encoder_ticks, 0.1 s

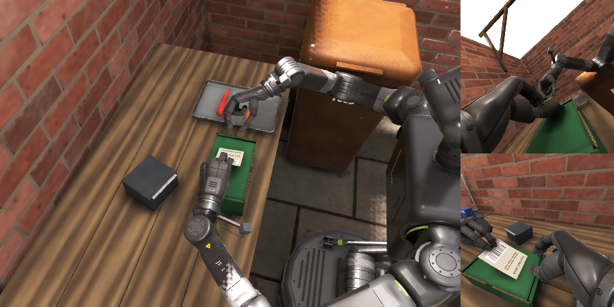R joints 53 46 -29 114 65 -62 52, 546 -137 143, 9 67 -74, 98 6 17, 22, tips 15 28 124, 23 65 125, 6 66 125, -10 40 66, -21 39 59. L joints 88 40 -91 83 9 45 72, 540 5 145, 4 -85 -53, -3 53 -85, 0, tips 15 -39 124, 23 -51 124, 6 -50 125, -10 -43 56, -22 -42 51. Torso joints 189. Base. Camera 417 543 935, 13 -58 -80, -97 -25 3
2651,2575,1723,3344,2784,1347,2644,22,15,28,124,23,65,125,6,66,125,-10,40,66,-21,39,59,3051,2503,1008,2994,2152,2564,2868,0,15,-39,124,23,-51,124,6,-50,125,-10,-43,56,-22,-42,51,189,0,0,2048

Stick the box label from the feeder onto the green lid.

2648,2534,1697,3360,2717,1345,2691,22,15,28,124,23,66,125,6,66,125,-10,40,66,-22,39,59,3032,2506,1009,2984,2149,2580,2854,0,14,-47,121,22,-46,122,6,-46,122,-11,-43,55,-21,-41,51,189,0,0,2048
